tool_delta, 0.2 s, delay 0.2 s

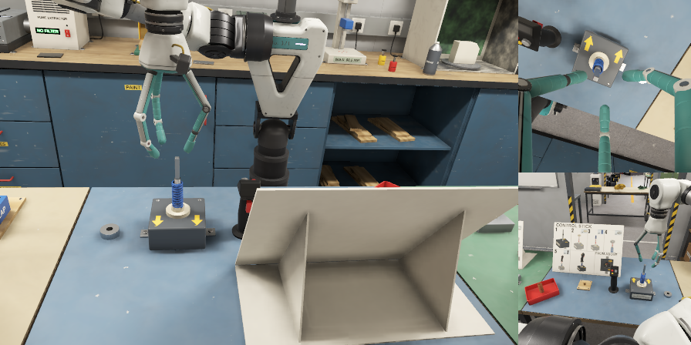R -142 322 669, 0 100 0, -100 0 -1, 55, tips 0 -34 200, 30 17 200, -30 17 200. Base. Camera 526, 4 48 88, 100 -8 0

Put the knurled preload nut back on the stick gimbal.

R510584497500499464501i500500500m500500500 B500500500
